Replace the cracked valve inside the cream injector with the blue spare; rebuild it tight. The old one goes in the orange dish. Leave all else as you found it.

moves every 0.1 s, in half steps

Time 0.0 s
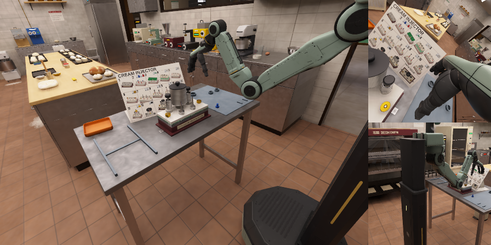C532 R523576512500600500435500576115t519487648i527625649m505626650r484626645e588585457

hold
B500500501
B500500504
B500500509
B500500514
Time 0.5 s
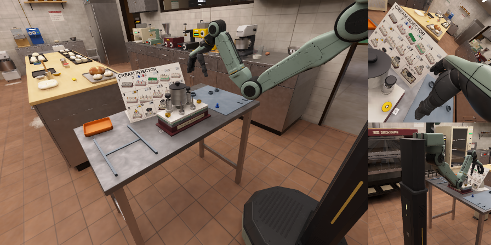C532 R521576510500600500434500575115t519487648i527625649m505626650r484626645e587585456

B500500517
B499500521
R499500498 B499500526
B499500530
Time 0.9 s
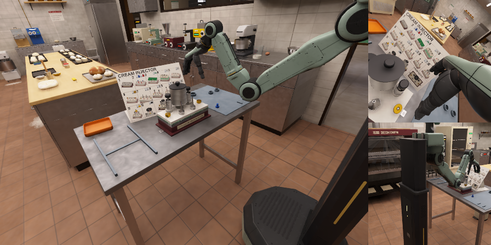C532 R514576501500600500429500570115t519487648i527625649m505626650r484626645e583585451

B500500533
B500500537
B499500540
B499500544
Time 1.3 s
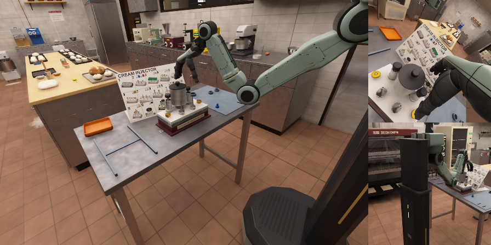C532 R503576484500600500422500562115t519487648i527625649m505626650r484626645e578585442

R501498497 B499500547
B499500550
B499500553
B499500556
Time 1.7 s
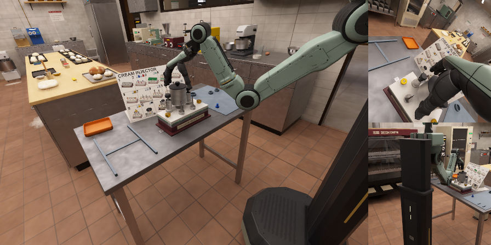C532 R492576459500600500413500549115t519487648i527625649m505626650r484626645e572585429

B499500559
B499500561
B498500563
B498500564
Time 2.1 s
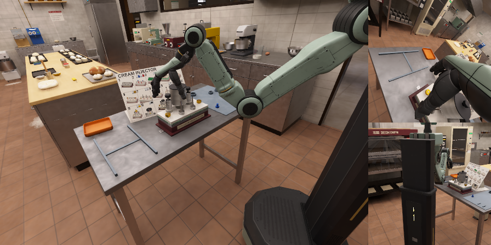C532 R484576430500600500406500534115t519487648i527625649m505626650r484626645e567585412

B499500566
B499500568
R499500498 B499500569
B499500569
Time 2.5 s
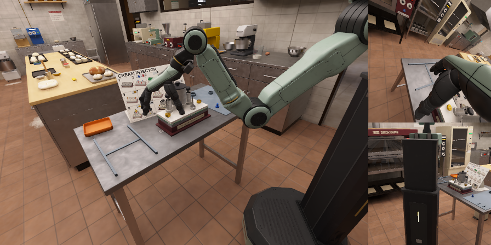C532 R481576389500600500401500512115t519487648i527625649m505626650r484626645e566585392

B498500570
B498500571
B499500571
B499500570
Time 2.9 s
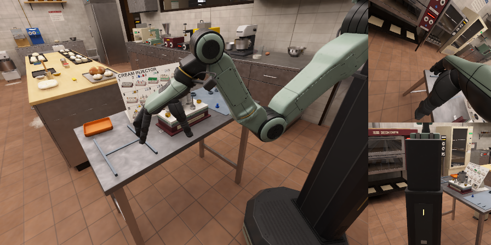C532 R487576350500600500400500490115t519487648i527625649m505626650r484626645e569585372

B498500570
B498500569
B499500568
B499500567
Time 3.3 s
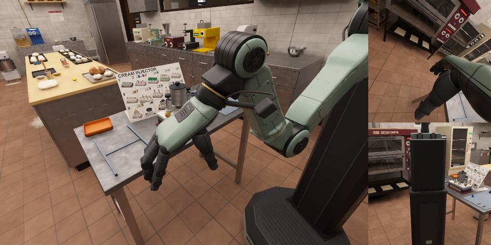C532 R501576314500600500405500469115t519487648i527625649m505626650r484626645e576585353

B499500566
B499500564
B499500562
B498500559
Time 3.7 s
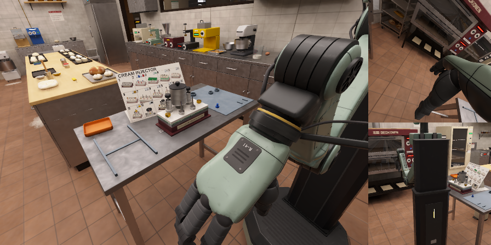C532 R520576284500600500413500451115t519487648i527625649m505626650r484626645e586585338

B498500557
R499500503 B499500555
B499500552
B499500549
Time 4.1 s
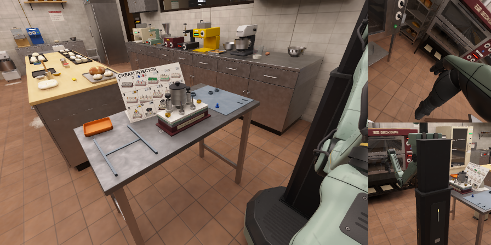C532 R541576263500600500423500437115t519487648i527625649m505626650r484626645e598585326

B499500546
B499500542
B499500538
B500500535
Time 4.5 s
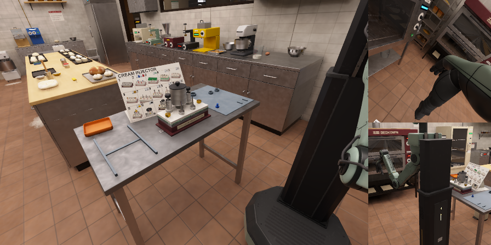C532 R560576248500600500432500427115t519487648i527625649m505626650r484626645e607585319

R498500501 B500500532
B499500528
B499500523
B500500519
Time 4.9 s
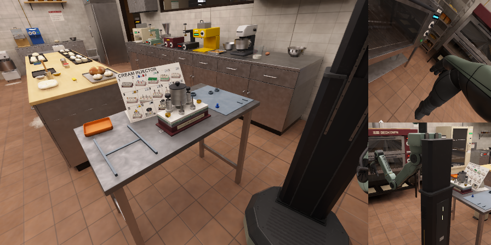C532 R573576240500600500438500421115t519487648i527625649m505626650r484626645e614585314

B500500515
R496500500 B500500511
B500500507
hold
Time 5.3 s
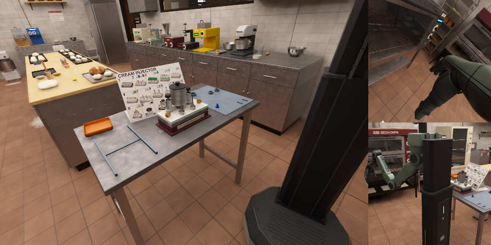C532 R579576237500600500441500419115t519487648i527625649m505626650r484626645e617585313

B501500497
B505500491
B510500484
B514500477
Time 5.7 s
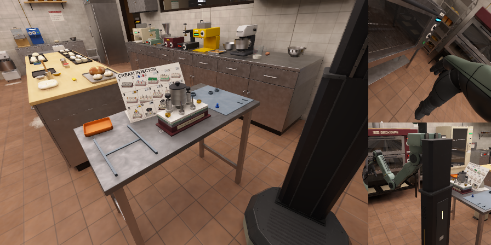C532 R574575237500600500439500421115t519487648i527625649m505626650r484626645e614585312

B517500471
B521499465
R499500503 B525499460
B528499456
